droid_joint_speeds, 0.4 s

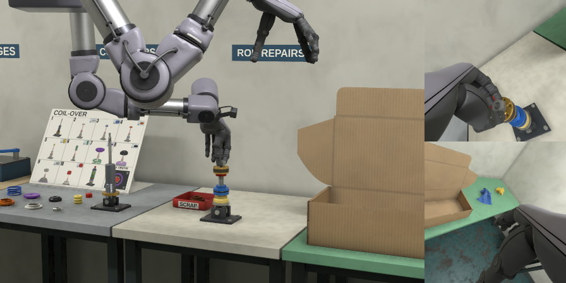R joints 23 16 126 -163 111 -170, 479 -199 1262, 0 0 -100, 100 0 0, 96, tips 15 -12 123, 26 105 124, 5 106 125, -16 106 122, -40 102 103. L joints -3 -5 90 -39 -73 71, 415 332 958, -1 -1 -100, -42 -91 1, 17, tips 15 -31 124, 22 -64 125, 5 -62 124, -12 -59 121, -31 -60 109. Torso joints 768. Base. Camera 182 -1601 1286, 11 98 -14, 99 -11 0

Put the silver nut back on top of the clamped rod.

[0.00, 0.00, 0.00, 0.00, 0.00, 0.00, 0.00, 0.000, 0.000, 0.000, 0.000, 0.000, 0.000, 0.000, 0.000, 0.000, 0.000, 0.000, 0.000, 0.000, 0.000, 0.000, -0.32, 0.44, 0.46, 1.37, 0.67, -2.07, 0.97, 0.000, 0.000, 0.000, 0.000, 0.000, 0.000, 0.000, 0.000, 0.000, 0.000, 0.000, 0.000, 0.000, 0.000, 0.000, 0.000, 0.000, 0.000, 0.000]
